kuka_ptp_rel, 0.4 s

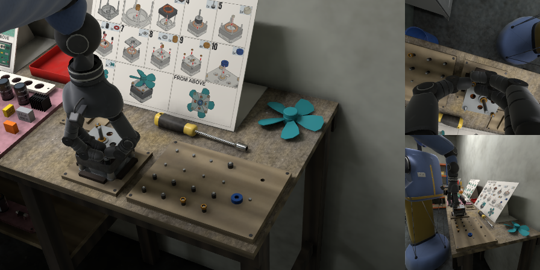R joints 116 25 -115 121 -67 13 24, 621 -50 64, -1 0 -100, -94 35 1, 0, tips 0 -12 158, 15 5 157, -15 14 161. Torso joints 573. Camera 787 -917 766, 2 79 -62, 99 -9 -7

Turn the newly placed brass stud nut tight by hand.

PTP_REL {A1 1.70, A2 -1.06, A3 -2.62, A4 -0.54, A5 2.48, A6 0.65, A7 -41.19}
GRIP(7.9)
SET_thumb({thumb_x 0.0, thumb_y -0.9, thumb_z -0.1})
SET_index({index_x 0.0, index_y 7.1, index_z 2.0})
SET_middle({middle_x 0.0, middle_y 0.9, middle_z -0.9})
SET_torso({t1 1.4})
